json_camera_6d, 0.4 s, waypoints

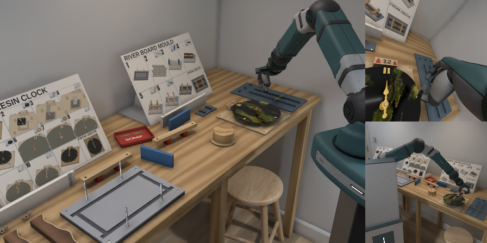R 337 -131 1785, -1 85 53, -14 -53 84, 6, tips 18 32 106, 18 62 107, 6 43 74. Base. Camera 1682, 0 -88 -48
{"arm": {"position": [0.337, -0.131, 1.785], "rotation": [-0.990, 0.067, -0.128, -0.144, -0.527, 0.838], "gripper": 0.006, "thumb": [0.018, 0.032, 0.106], "index": [0.018, 0.062, 0.107], "middle": [0.006, 0.043, 0.074]}, "base": [0.000, 0.000, 0.000]}

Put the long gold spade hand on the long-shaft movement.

{"arm": {"position": [0.337, -0.131, 1.785], "rotation": [-0.989, 0.066, -0.130, -0.145, -0.526, 0.838], "gripper": 0.006, "thumb": [0.018, 0.032, 0.106], "index": [0.018, 0.062, 0.107], "middle": [0.007, 0.043, 0.073]}, "base": [-0.117, -0.006, 0.097]}
